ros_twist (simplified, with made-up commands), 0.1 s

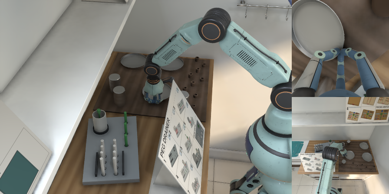R 529 -192 26, 1 -21 -98, 2 98 -21, 0, tips 0 -9 146, 5 5 145, -6 5 144. Base. Camera 328 1128 1148, 14 -76 -64, -99 -17 -2

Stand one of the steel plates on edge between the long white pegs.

twist: {linear: {x: 0.000, y: 0.000, z: 0.000}, angular: {x: 0.00, y: 0.00, z: 0.00}}
gripper: {position: 0.004}
thumb: {thumb_x: 0.000, thumb_y: 0.000, thumb_z: 0.000}
index: {index_x: 0.000, index_y: 0.000, index_z: 0.000}
middle: {middle_x: 0.000, middle_y: 0.000, middle_z: 0.000}
cmd_vel: {linear: {x: 0.000, y: 0.000}, angular: {z: 0.00}}
